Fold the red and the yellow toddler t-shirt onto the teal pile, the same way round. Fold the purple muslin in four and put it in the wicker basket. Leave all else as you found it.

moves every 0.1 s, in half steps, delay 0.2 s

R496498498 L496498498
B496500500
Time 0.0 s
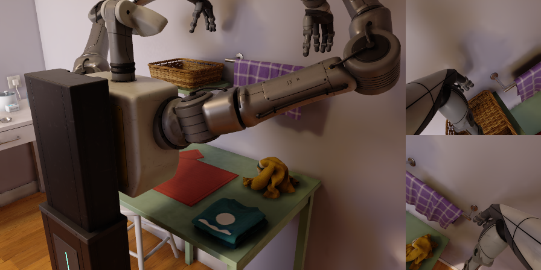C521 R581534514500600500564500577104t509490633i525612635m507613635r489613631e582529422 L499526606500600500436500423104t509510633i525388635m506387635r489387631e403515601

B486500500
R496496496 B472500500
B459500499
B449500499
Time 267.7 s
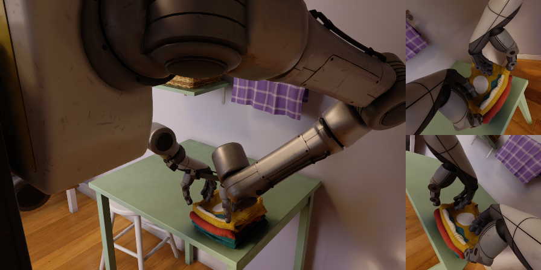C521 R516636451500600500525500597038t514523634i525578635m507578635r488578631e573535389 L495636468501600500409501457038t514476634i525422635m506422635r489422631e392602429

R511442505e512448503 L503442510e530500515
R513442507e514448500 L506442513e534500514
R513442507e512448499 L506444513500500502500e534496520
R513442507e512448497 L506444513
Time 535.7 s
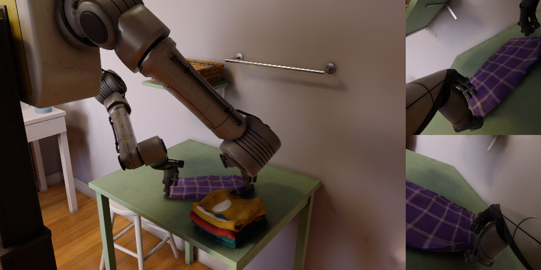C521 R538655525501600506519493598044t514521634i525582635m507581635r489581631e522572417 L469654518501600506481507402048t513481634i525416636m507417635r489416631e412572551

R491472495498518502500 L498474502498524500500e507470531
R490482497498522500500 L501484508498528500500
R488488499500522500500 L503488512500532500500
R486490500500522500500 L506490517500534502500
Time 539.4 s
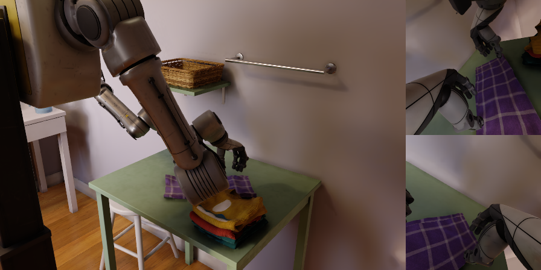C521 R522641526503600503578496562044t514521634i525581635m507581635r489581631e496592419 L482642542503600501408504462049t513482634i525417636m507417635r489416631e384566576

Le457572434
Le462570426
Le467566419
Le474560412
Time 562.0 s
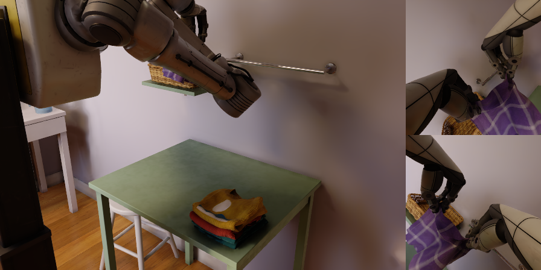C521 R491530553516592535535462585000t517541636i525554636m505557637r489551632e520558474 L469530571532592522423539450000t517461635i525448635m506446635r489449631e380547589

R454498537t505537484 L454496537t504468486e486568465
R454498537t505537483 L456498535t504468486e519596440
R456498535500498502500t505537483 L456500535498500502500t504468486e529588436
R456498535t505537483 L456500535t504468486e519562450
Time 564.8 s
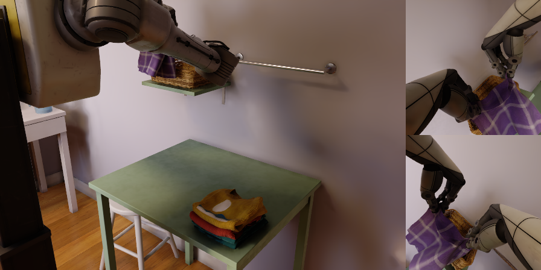C521 R464531580515593533536463586000t517541636i526554636m505557637r489551632e508543499 L442531598530593520422536449000t517461635i525448635m506446635r489449631e360566579

Rt505537483 Lt504468486
Rt505537484 Lt504468486
Rt505537484 Lt504468486
Rt505537483 Lt504468486
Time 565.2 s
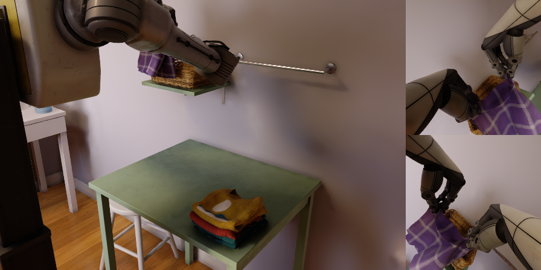C521 R464531580515593533536463586000t517541636i525554636m505557637r489551632e508543499 L442531598530593520422536449000t517461635i525448635m506446635r489449631e360566579

Rt505537483 Lt504468486
R504500500t505537483 L504500502t504468486
R507504507498500500500t505537484 L507504507t504468486
R514508517498500502500t505537484 L514508515498500500500t504468486
R517510524t505537483 L519510522t504468486
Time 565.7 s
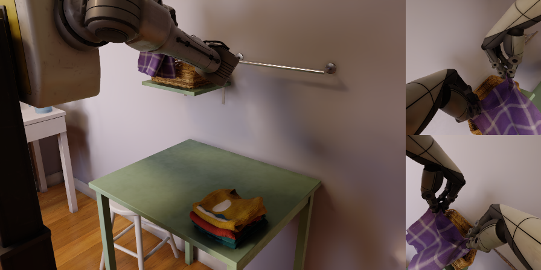C521 R464531580515593533535464586000t517541636i526554636m505557637r489551632e508543499 L442531599530593520422536449000t517461635i525448635m506446635r489449631e360566579

R521512526498500502500t505537483 L521512528498500502500t504468486
R521514526t505537483 L521514526t504468486
R521514524t505537483 L519514524498500502500t504468486
R521514524500500502500t505537484 L519514524t504468486
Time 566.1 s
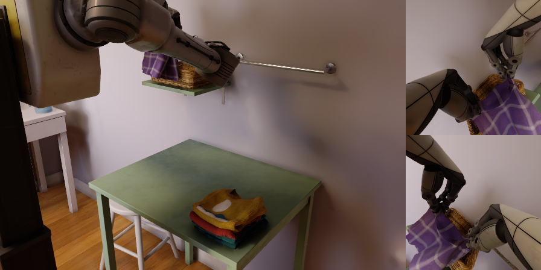C521 R468534585513594532536466587000t517541636i526554636m505557637r489551632e508543498 L446534604529594519422535448000t517461635i525448635m506446635r489449631e361566579

R523514524498500502500t505537484 L521514524t504468486
R523516524t505537483 L523516524498500500500t504468486
R523516524498500502500t505537483 L523516524498500502500t504468486
R523516524t505537483e506496497 L523516524498500502500t504468486
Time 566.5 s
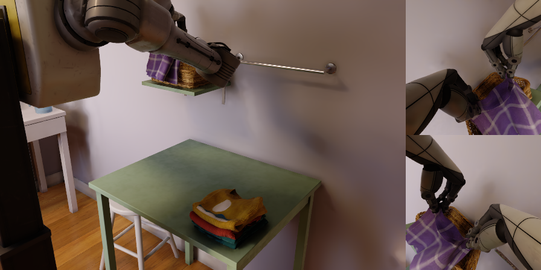C521 R473538592512595530537468587000t517541636i526554636m505557637r489551632e508543498 L451538611528594517421533448000t517461635i525448635m506446635r489449631e362566579

R523516522498500502500t505537483 L523516522498500502500t504468486
R523518522498500502500t505537483 L523516522498500502500t504468486
R523518522498500502500t505537483 L521516522498500502500t504468486
R521518522498500502500t505537483 L521518522498500502500t504468486
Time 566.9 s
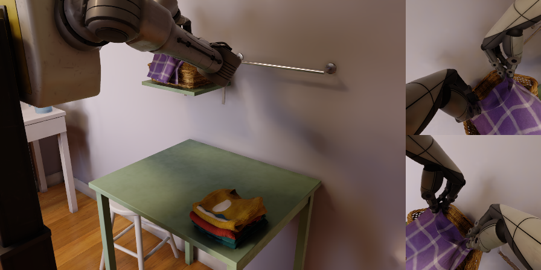C521 R477541597511595528537470588000t517541636i526554636m505557637r489551632e509543498 L455541616526595515421530447000t517461635i525448635m506446635r489449631e365566580

R521518522498500502500t505537483 L521520522498500502500t504468486
R520520520498500504500t505537483 L521520522498500502500t504468486
R520522520498500504500t505537483 L520520520496498502500t504468486
R520524518496500502500t505537483 L520522520t504468486
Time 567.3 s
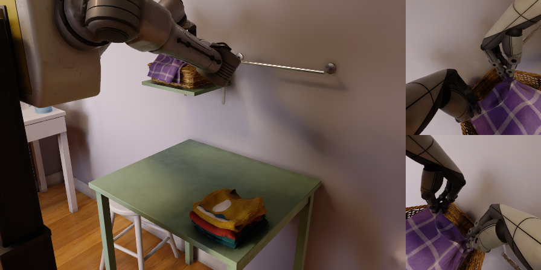C521 R482546604509596526538473589000t517541636i526554636m505557637r489551632e509543498 L460547622524596513420527447000t517461635i525448635m506446635r489449631e367565580

R518524518496500502500t505537483 L518524518498500502500t504468486
R516524518t505537483 L516526518496500502500t504468486
R516526516498500502500t505537483 L516526518496500502500t504468486
R518528516496500502500t505537483 L516526516498500502500t504468486
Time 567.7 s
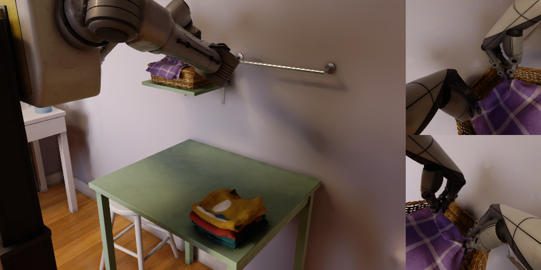C521 R486551608507597523538476589000t517541636i526554636m505557637r489551632e508543499 L464551626522597511420524446000t517461635i525448635m506446635r489449631e370564580

R518528516496500504500t505537483 L518526516498500502500t504468486
R518526516t505537483 L516526516496500502500t504468486
R515524512498500502500t505537483e497494506 L515524512t504468486
R513522511t505537483 L513522509498500502500t504468486
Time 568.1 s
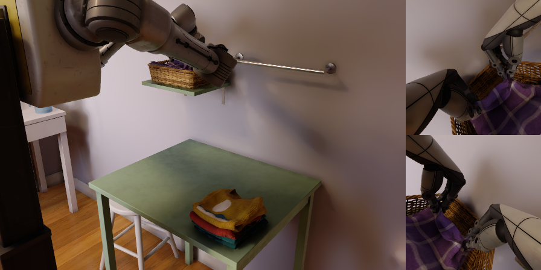C521 R489558612504598521539479590000t517541636i526554636m505557637r489551632e506543499 L467558631520598508419521445000t517461635i525448635m506446635r489449631e372564580

R509516507t505537483 L509518507t504468486
R506512503500500502500t505537483 L504512504t504468486
R504506500t505537483 L502504500t504468486
Rt505537483 L502500498t504468486
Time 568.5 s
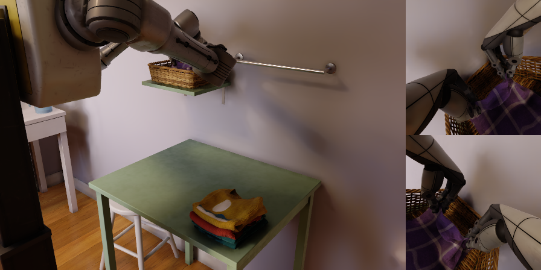C521 R492563615503598519539481590000t517541636i526554636m505557637r489551632e506543500 L470563634518598506419519445000t517461635i525448635m506446635r489449631e374564580

Rt505537483 Lt504468486
Rt505537483 Lt504468486
Rt505537483 Lt504468486
R502500498t505537483 L500500498t504468486
R504504500t505537483 L502504502t504468486
R506510503t505537483 L507510505t504468486
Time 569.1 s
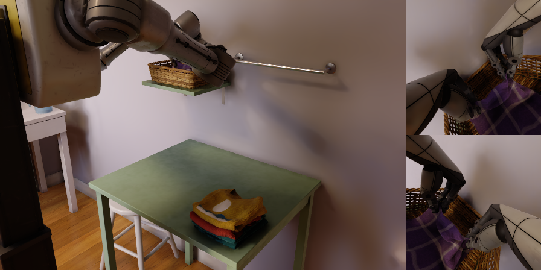C521 R492564616503598519539481590000t517541636i526554636m505557637r489551632e505543500 L470564634519598506419519445000t517461635i525448635m506446635r489449631e375564580

R509514507t505537483 L509512507t504468486
R509516509t505537483 L509516507t504468486
R509516507t505537483 L509518507t504468486
R509518505t505537483 L509518507t504468486
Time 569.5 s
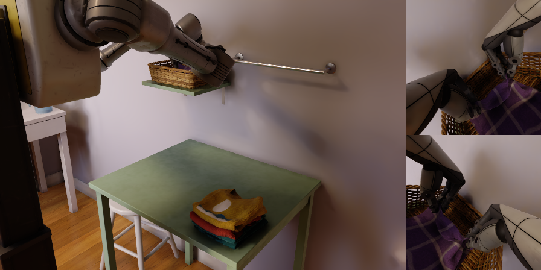C521 R494566617503598519539481590000t517541636i526554636m505557637r489551632e505544501 L471566636519598506419519445000t517461635i525448635m506446635r489449631e375564580

R509518505t505537483 L509516505t504468486
R506516503t505537483 L508516503t504468486
R506514503t505537483 L506514503t504468486
R504512502t505537483 L504512502t504468486
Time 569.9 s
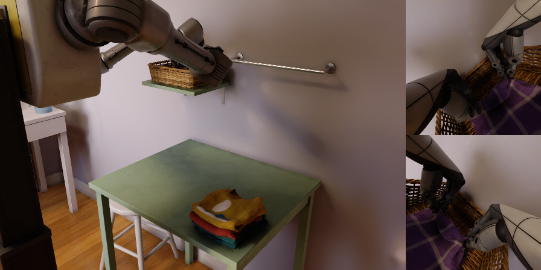C521 R496571620502598519539481590000t517541636i526554636m505557637r489551632e503544501 L474571638519598506419519445000t517461635i525448635m506446635r489449631e377564579

R502508500t505537483 L502508500t504468486
R500504498t505537483 Lt504468486
Rt505537483 Lt504468486
Rt505537483 Lt504468486
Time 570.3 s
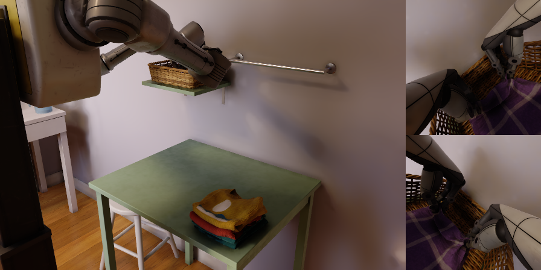C521 R496574621503598519539481590000t517541636i526554636m505557637r489551632e502545501 L474574639519598506419519445000t517461635i525448635m506446635r489449631e377565578

Rt505537483 Lt504468486
Rt505537483 Lt504468486
Rt504530487i496486494m501492495r500503500 Lt503474489i497513494m501504497r500497501
Rt501510495i499503500m501504498r500511501 L500498498t500490496i500497500m501493500r500489501
R502496498502500498500t498490498i500515500m501513499r500520500 L502496498502500500500t499507499i500484500m501485500r500476502
Rt498485499i500517500m500511499r500516500 L502496498504500498500t498513500i498481501m500488500r500484500
R502494498502500498500t497482500i499517500m500513500r500508499 L502494498t497516501i499483500m500487500r500493499
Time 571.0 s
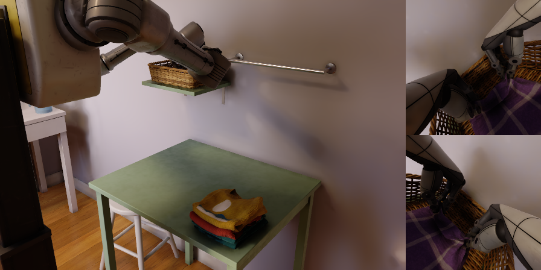C521 R496574621503598519539481590000t517542635i526556636m506558636r489555632e502545502 L474574639519598506419519445000t517459634i527446635m507443635r489445632e377565578

R502494496504500498500t499492500i499508499m500507500r500505500 L502494498502500498500t499508501i499491500m500493501r500497498
R502494498i500502499m500504500 L502494498502500498500i500497499
Rt500501500r500503500 Lt500499500r500497500
R500494498502500498500i500499500 L502496498504500498500t500499500i500501500
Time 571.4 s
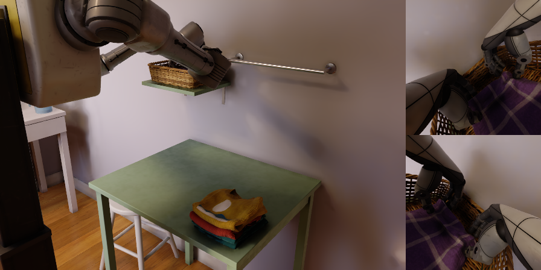C521 R497573621505598521539479590032t515527634i524575636m506574635r489571631e502545501 L475573640520598508419521445030t515473634i525426636m507427635r489429631e377565578

R500494498504500498500 L502496498
hold
hold
L500496496
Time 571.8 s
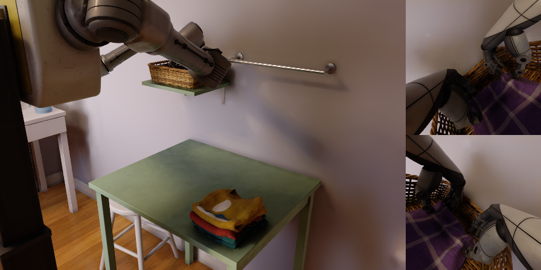C521 R497573622506597522539477589031t515527634i525574635m506574635r489574631e502545501 L475573640521597509419523446030t515472634i525426635m507426636r489426631e377566578

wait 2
R500490496 L500488496
R500478496 L500478496502500500500
R499466494502500498500 L500466496
R499460492 L499458494502500498500
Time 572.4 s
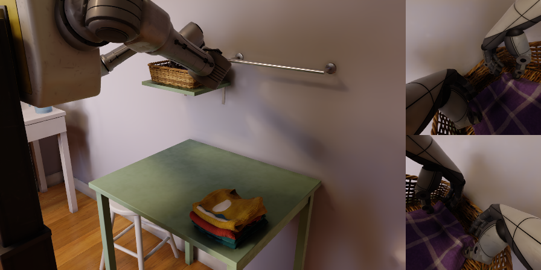C521 R497572622506597523539477589030t515528634i525574635m506574635r489574631e502545501 L475572640521597509419523446030t515472634i525427635m507426636r489426631e377566578

R499456492502500498500 L499454492502500498500
R497454492e509476507 L497454492
R497454492e509474505 L497454492502500500500
R495454490502500500500e507478505 L495456490
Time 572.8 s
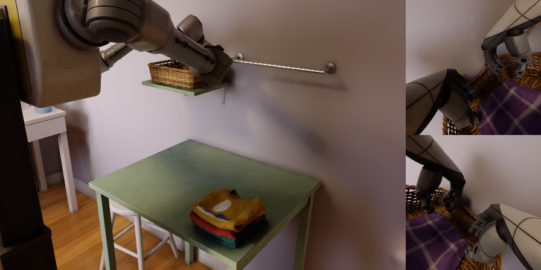C521 R497566621507597524538475589030t515528634i525574635m506574635r489574631e504543502 L475566640522597511420525446030t515472634i525427635m507426636r489426631e377563580

R493458489 L493456489502500498500
R491458487 L491456487
R490458483502500498500 L490458485
R488458481 L488460481
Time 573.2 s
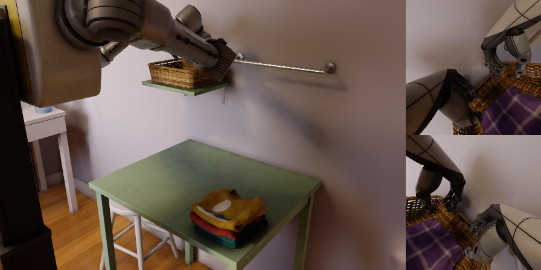C521 R496556620507597525538474589030t515528634i525574635m506574635r489574631e506539502 L474555638523597512420526446030t515472634i525427635m507426636r489426631e377560582

R485464477 L485464475502500500500
R481468474 L483466474
R479472470 L479470470
R476476468502498498500 L477474470500500498500
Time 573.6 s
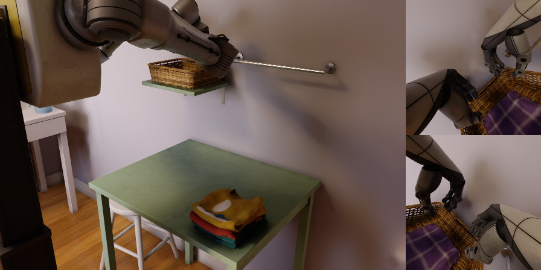C521 R493547617508596526538473589030t515528634i525574635m506574635r489574631e507537502 L471547635524596513420527446030t515472634i525427635m507426636r489426631e376558584

R479482470 L479482470
R483486474500500500500 L483486474
R488488479 L488488479
R490492485 L490492485
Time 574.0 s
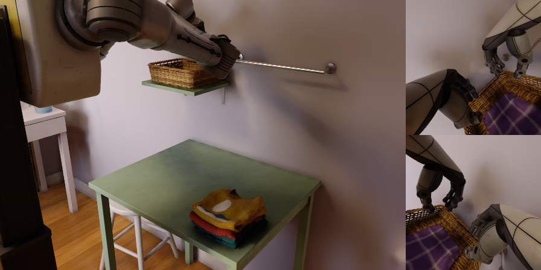C521 R489543612509596527537472589030t515528634i525574635m506574635r489574631e508537501 L467543630525596513420528446030t515472634i525427635m507426636r489426631e373559584

L495496490502500500500
hold
hold
R492496485t500498500i500503500m500502500r500503500 L493496487t500501500i500498500m500499500r500498500
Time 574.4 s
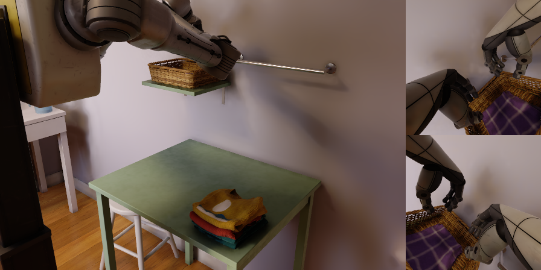C521 R486541609509596527537472588030t515528634i525574635m506574635r489574631e509538500 L464541627525596514420528446030t515472634i525427635m507426636r489426631e372560583

R485496470t499494500i500506500m500505500r500506500e509504491 L481496476t499505500i500495500m500496500r500495500
R479498452t499491500i500509500m500508500r500509500 L470494465t499508500i500492500m500492500r500492500
R477498440t498490500i500510500m500510500r500510500 L463494458t498510500i500490500m500490500r500490500
R479498434t498489500i500511500m500511500r500510500 L463496454t498511500i500489500m500489500r500489500
